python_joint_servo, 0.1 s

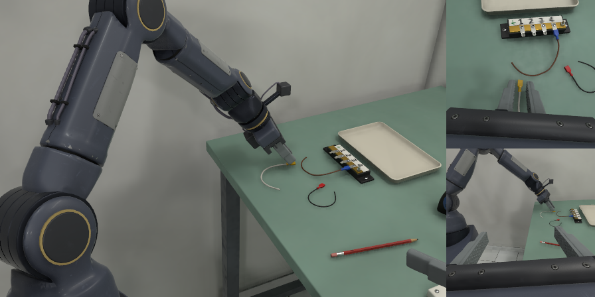R joints 11 28 -2 96 53 85 57, 455 -115 243, -7 97 -24, 100 6 -5, 110. L joints 19 42 -9 84 38 26 98, 620 364 29, 55 -23 -80, -37 -93 1, 18. Torso joints 462. Camera 21 -313 641, 44 71 -55, 84 -54 -1
right.servo_j([0.200, 0.492, -0.030, 1.669, 0.928, 1.479, 0.994])
right.gripper.move(0.110)
left.servo_j([0.334, 0.736, -0.155, 1.464, 0.659, 0.455, 1.711])
left.gripper.move(0.018)
torso.move(0.462)

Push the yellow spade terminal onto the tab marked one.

left.servo_j([0.337, 0.762, -0.146, 1.447, 0.666, 0.440, 1.706])
